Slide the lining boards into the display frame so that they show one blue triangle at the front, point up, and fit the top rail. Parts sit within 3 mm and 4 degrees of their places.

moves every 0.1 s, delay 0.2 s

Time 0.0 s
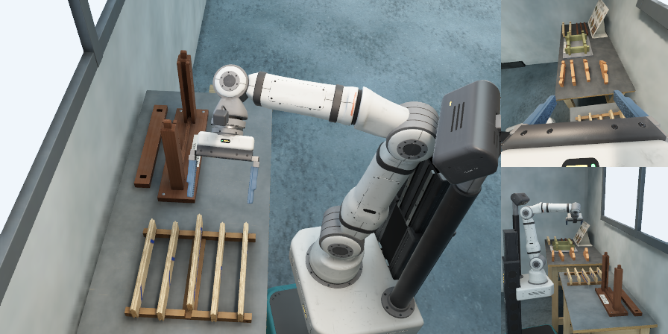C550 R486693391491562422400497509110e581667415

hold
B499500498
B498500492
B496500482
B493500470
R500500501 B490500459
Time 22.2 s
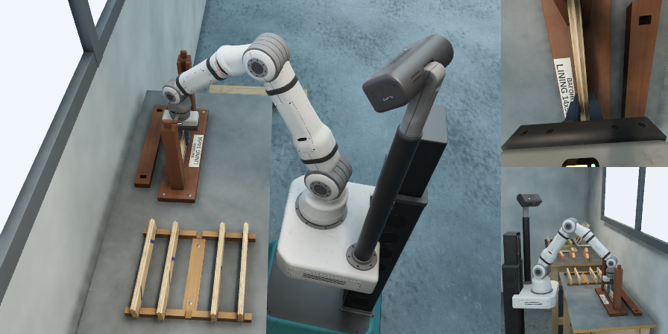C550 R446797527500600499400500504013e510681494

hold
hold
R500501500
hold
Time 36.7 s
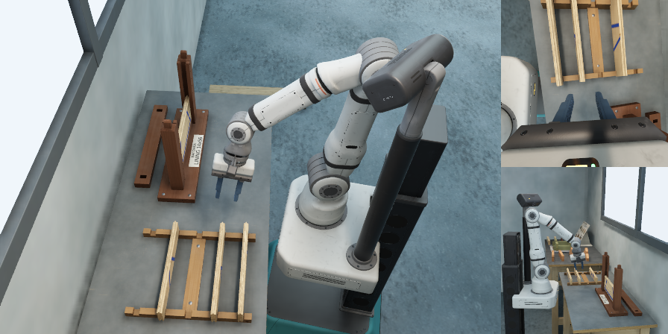C550 R486774449484595474401485506041e573666468

R518511437509499491500
R516516443511499493500
R513523452511500496500
R508531466509500498500
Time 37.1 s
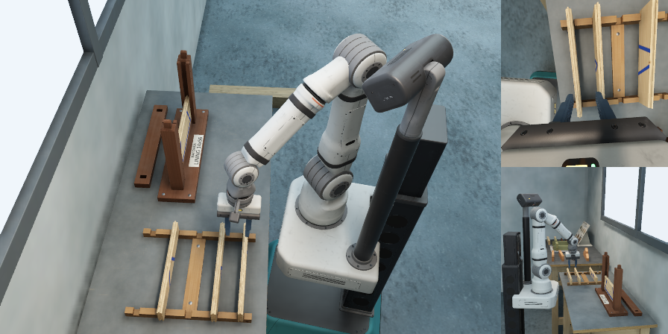C550 R495780420498599489400499504041e558665468

R504539483507500499500
R500539494
R500534499501500500500
R500527500
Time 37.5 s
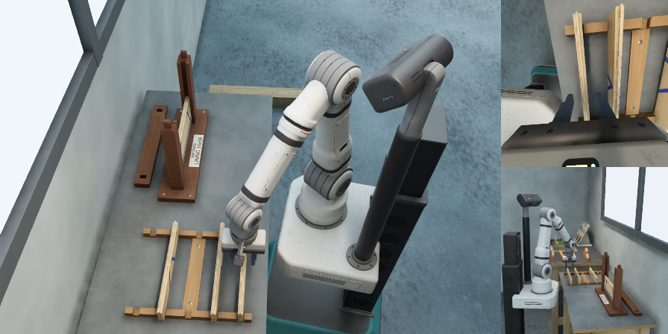C550 R498793411500600500400500504041e546666457

R500521499
R499514499
R500506500
hold
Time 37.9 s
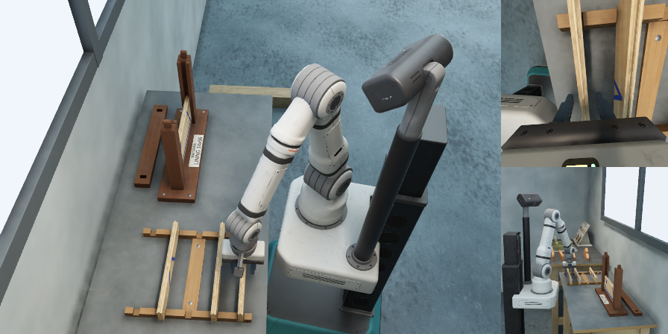C550 R498804411500600501400500504041e537669448

hold
hold
R500500500500500500460
hold
hold
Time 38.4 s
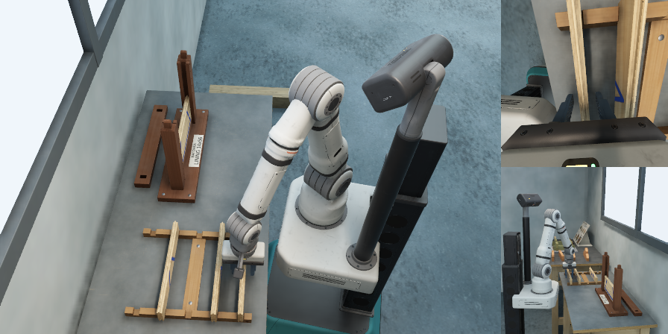C550 R498805411500600500400500504041e536670447

hold
hold
hold
hold
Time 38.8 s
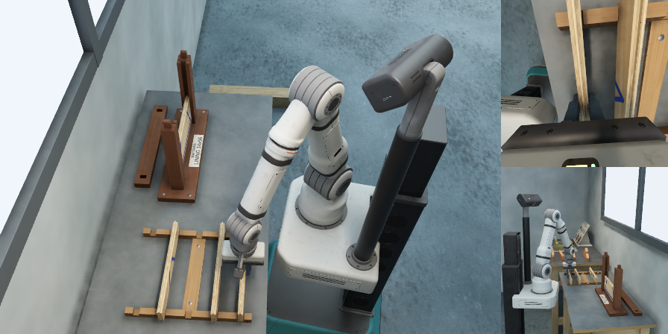C550 R498805411500600500400500504014e536670447

hold
R500494500
R500485500
R500471500
R500457500
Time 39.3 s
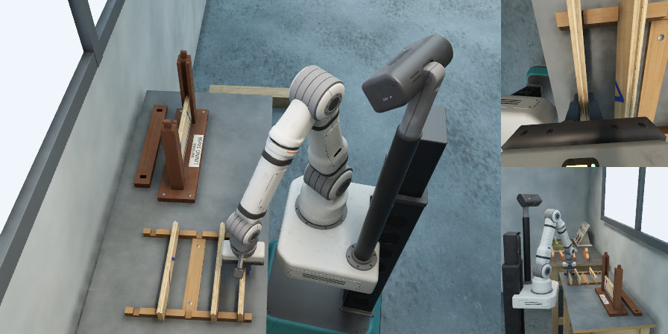C550 R498804411500600500400500504013e537669448

R499445502
R497438505
R493436509
R490437514
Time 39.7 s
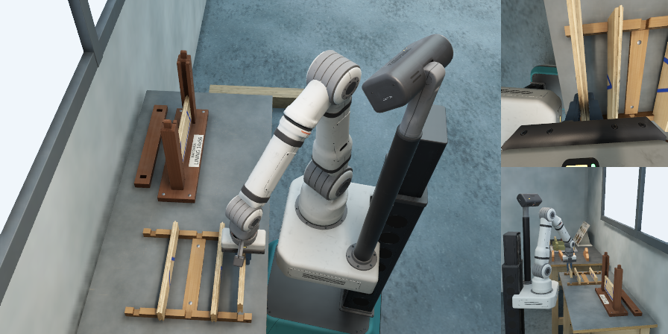C550 R498786411500600500400500504013e548666459

R487438517
R485438519
R484439521
R484440522
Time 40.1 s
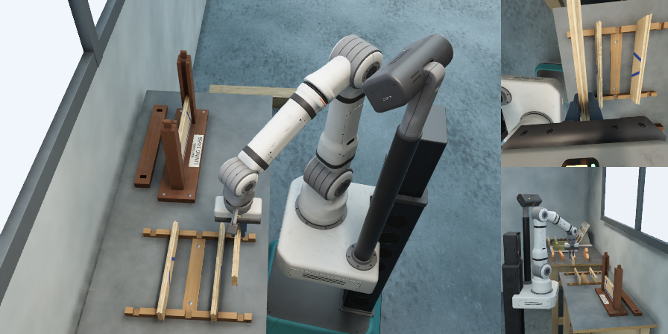C550 R494759416500600500400500504013e561665470

R483443526
R480448533
R477458543
R475472552
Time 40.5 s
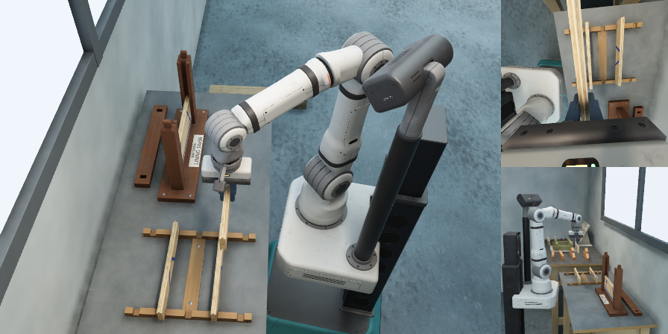C550 R486730428500600500400500504013e567666473

R475485558
R474495561
R474500562
R474502562
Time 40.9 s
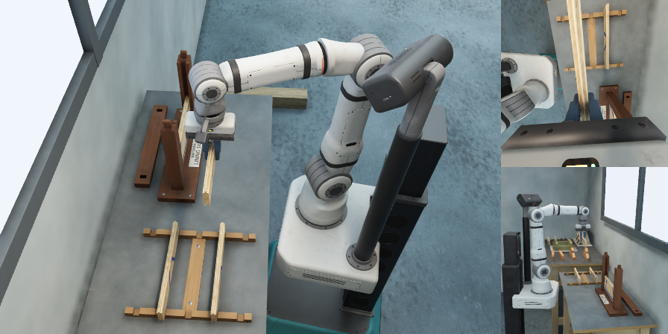C550 R476719450500600499400500504013e565665469

R474502563
R473501563
R473501563
R474502563
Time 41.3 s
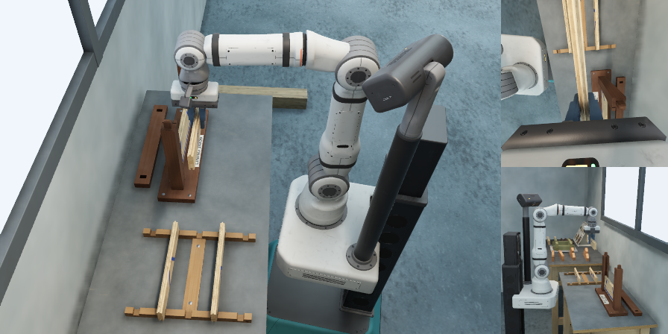C550 R466719474500600499400500504013e558665468

R475502564
R474502564
R476504560
R479507555
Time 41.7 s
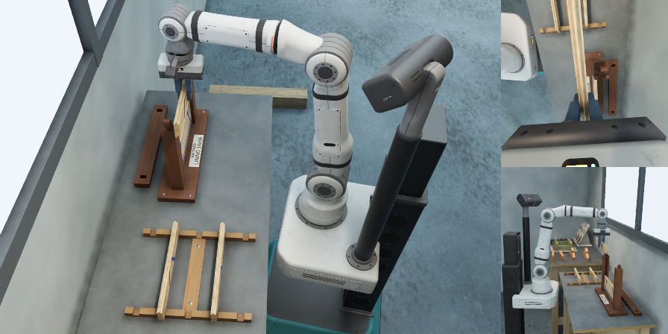C550 R455719500500600499400500504013e543666473

R485510544
R492513529
R497511515
R499505506
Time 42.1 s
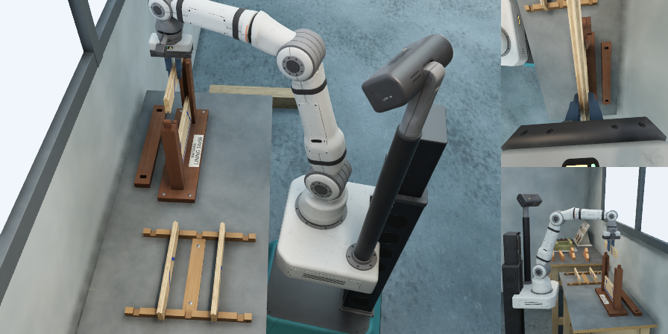C550 R446721523500600499400500504013e529670482

hold
hold
hold
R500510500
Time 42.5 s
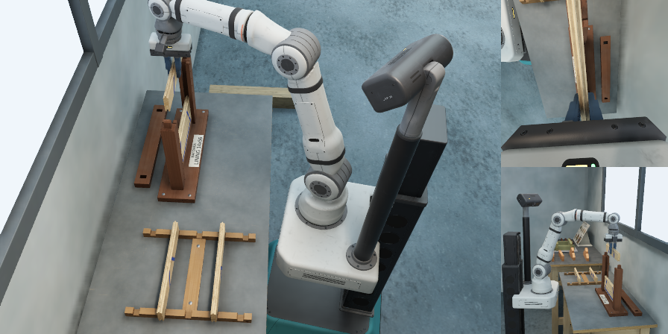C550 R446724527500600500400500504013e528671484

R500520500
R500524500
R500522499
R500518499
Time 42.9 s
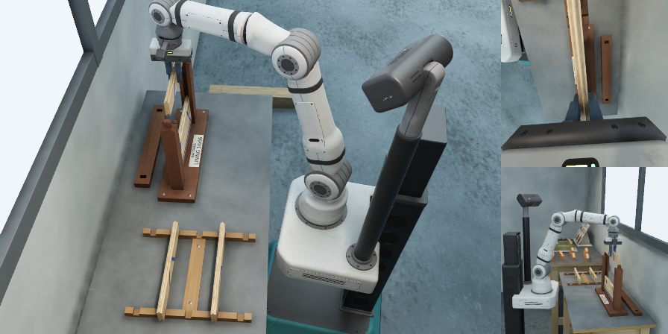C550 R445730527500600500400500504013e528671484

R500514500
R501507500
R501502500
hold
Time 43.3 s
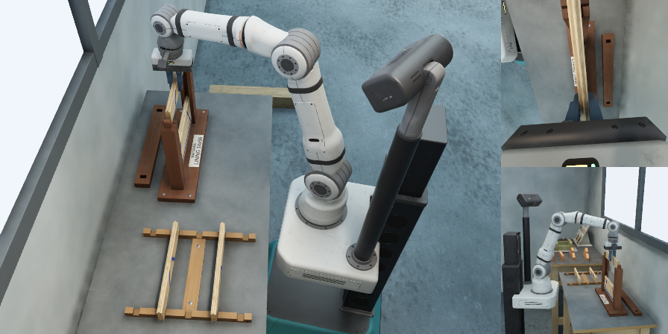C550 R445737527500600500400500504013e528671484

hold
R500509500
R500520500
R500534500499500499500
